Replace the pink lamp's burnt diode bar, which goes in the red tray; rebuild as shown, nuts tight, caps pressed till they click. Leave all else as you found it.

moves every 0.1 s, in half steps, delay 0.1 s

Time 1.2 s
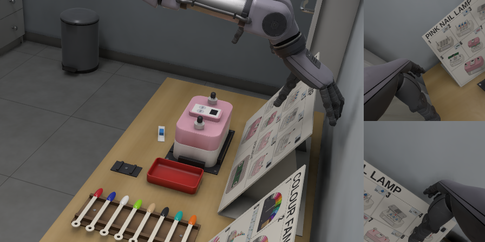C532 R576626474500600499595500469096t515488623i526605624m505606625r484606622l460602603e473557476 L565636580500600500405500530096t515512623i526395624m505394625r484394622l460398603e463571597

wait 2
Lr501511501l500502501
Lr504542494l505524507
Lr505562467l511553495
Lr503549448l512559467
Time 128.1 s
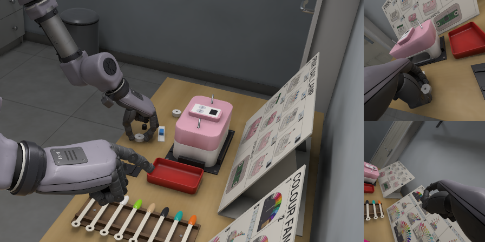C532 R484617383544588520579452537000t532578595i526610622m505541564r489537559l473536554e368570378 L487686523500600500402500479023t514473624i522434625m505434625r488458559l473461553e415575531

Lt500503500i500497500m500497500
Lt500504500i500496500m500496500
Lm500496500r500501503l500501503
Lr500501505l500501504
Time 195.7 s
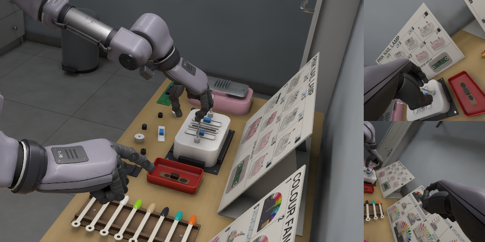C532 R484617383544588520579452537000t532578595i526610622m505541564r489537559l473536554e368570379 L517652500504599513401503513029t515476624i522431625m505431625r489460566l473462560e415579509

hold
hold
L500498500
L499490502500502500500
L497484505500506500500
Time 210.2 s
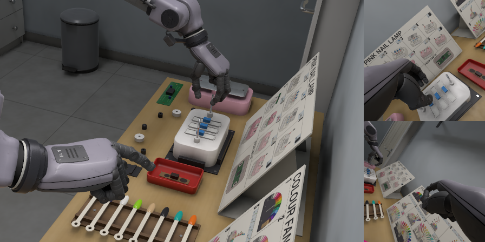C532 R486617386544588520579452537000t532578595i526610622m505541564r489537559l473536554e370569385 L530652526497600498411498546029t515475624i522431626m505431625r489460566l473462559e437573556

L503498507 B499550500
B499546500
B500535500
B500520500
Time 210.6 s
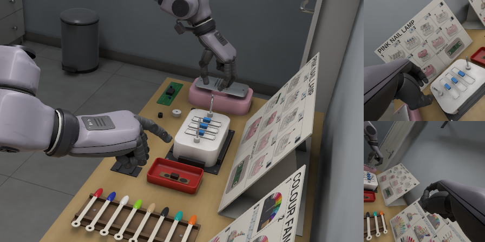C532 R492617407544588520579452537000t532578595i526610622m505541564r489537559l473536554e376570404 L536651547497600498411498546029t515475624i522431626m505431625r489460566l473462559e443573575

hold
hold
hold
hold
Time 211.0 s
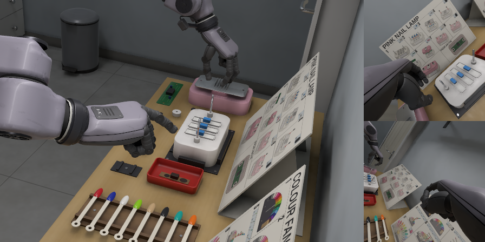C532 R493617409544588520579452537000t532578595i526610622m505541564r489537559l473536554e376570405 L537652549497600498411498546029t515475624i522431626m505431625r489460566l473462559e444573576

hold
hold
L502488504t500502500i500498500m500498500
L503478512500498500500t500506500i501494500m500495500
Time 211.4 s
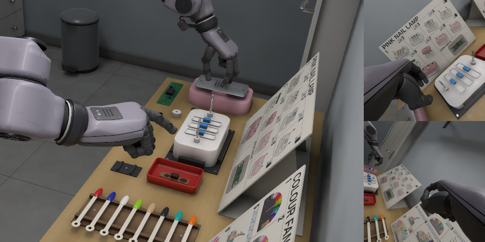C532 R493617409544588520579452537000t532578595i526610622m505541564r489537559l473536554e376570405 L537651550497600498411498546030t515476624i522431626m505430625r489460566l473462559e444572577

L508486533500496500500t500509500i501491500m500491500
L514500552501492498500
L521516574501490498500
L525528592501488498500
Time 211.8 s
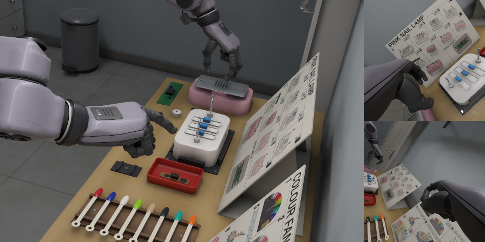C532 R493617409544588520579452537000t532578595i526610622m505541564r489537559l473536554e376570405 L539650558497600498409498542047t515484624i523422626m505422625r489460566l473462559e447568584

L530530600502486497500
L528532599502486497500
L522538582502488497500
L516544563501492498500
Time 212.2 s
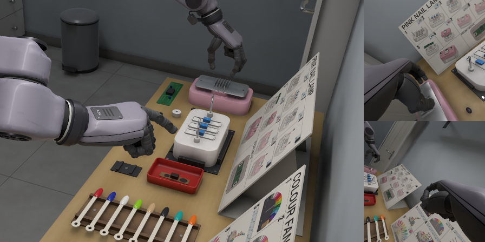C532 R493617409544588520579452537000t532578595i526610622m505541564r489537559l473536554e376570405 L546658581499600499405500533048t515485624i523422626m505421625r489460566l473462559e455566588

L508542533503496500500
L503532512503498500500
L500522503
L500512503
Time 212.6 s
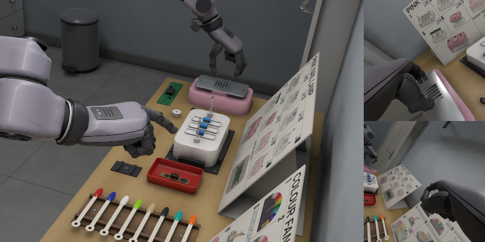C532 R493617409544588520579452537000t532578595i526610622m505541564r489537559l473536554e376570405 L547665586500600500405500531048t515485624i523422626m505421625r489460566l473462559e460568584

L500506500
L500504497
hold
hold
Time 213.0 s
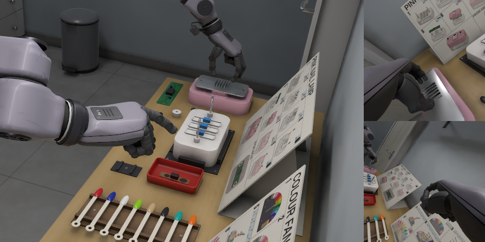C532 R493617409544588520579452537000t532578595i526610622m505541564r489537559l473536554e376570405 L547666586500600500405500531048t515485624i523422626m505421625r489460566l473462559e461569584

hold
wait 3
L499512502
L496524502
L497528500
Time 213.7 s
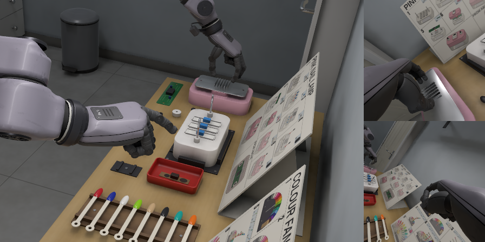C532 R493617409544588520579452537000t532578595i526610622m505541564r489537559l473536554e376570405 L547668586500600500405500531048t515485624i523422626m505421625r489460566l473462559e462570582

L500524500
L500514500500498500500
hold
hold
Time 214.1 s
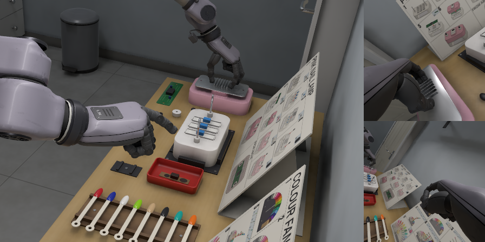C532 R493617409544588520579452537000t532578595i526610622m505541564r489537559l473536554e376570405 L547672586500600500405500530048t515485624i523422626m505422625r489460566l473462559e464571580

hold
L500502500
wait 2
Lt500496500i500503500m500503500
Lt500493500i499506500m500506500
Lt500490500i499510500m500509500
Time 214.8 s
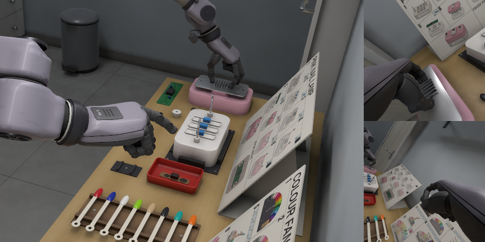C532 R493617409544588520579452537000t532578595i526610622m505541564r489537559l473536554e376570405 L547672586500600500405500530042t515482624i523424626m505425625r489460566l473462559e464571580

Lt500501500i499511500m500510500
Lt500493499i500502499m500503499
Lt501480496i500505498m500506497r500499498l500500498
Lt503468491i499508497m500508496r500500497
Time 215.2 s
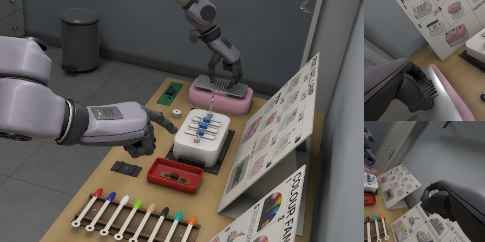C532 R493617409544588520579452537000t532578595i526610622m505541564r489537559l473536554e376570405 L546672586500600500405500530037t515480624i523428625m505428625r489460564l473462558e464571580

Li499511498m500511496r500500497l500500497
Lt503471492i499514497m500514496r500500497
Lt503472492m500515495r500500497l500500498
Lr500500497l500500498
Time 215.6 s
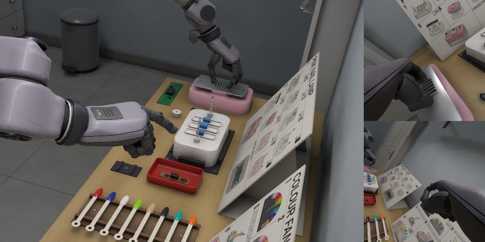C532 R493617409544588520579452537000t532578595i526610622m505541564r489537559l473536554e376570405 L547672586500600500405500530036t515479624i523428625m505427625r489460560l473462556e464571580

Lr500499497l500500498
hold
L500496500r500499498l500499498
L500486500500502500500
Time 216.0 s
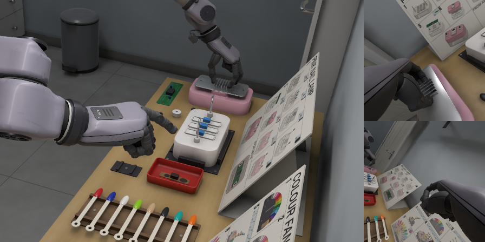C532 R493617409544588520579452537000t532578595i526610622m505541564r489537559l473536554e376570405 L546671586500600500405500530036t515479624i523428625m505427625r488459557l473462553e464571580

L497472493500506500500r500499498l500499498
L495456479500516500500
L490448459500530500500
L484450437500546500500r500499500l500499499
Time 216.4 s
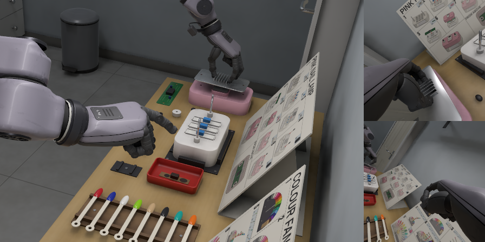C532 R493617409544588520579452537000t532578595i526610622m505541564r489537559l473536554e376570405 L545663581500600500409500542036t515479624i523428625m505427625r488458556l473461552e459567586

L476452417499560502500
L474454405497568500500
L474456403497572500500
L471462396497576500500
